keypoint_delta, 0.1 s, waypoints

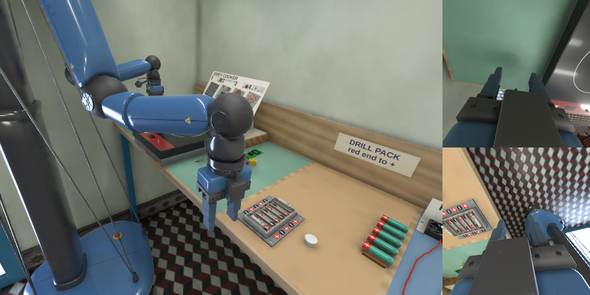R 22 326 343, 0 100 1, -84 0 -54, 48. L -330 323 1118, 0 100 0, 65 0 -76, 60. Base. Camera 1295, 3 43 90, 100 -7 0

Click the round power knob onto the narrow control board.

R529499445506501489495500511 L500500500 B500500500
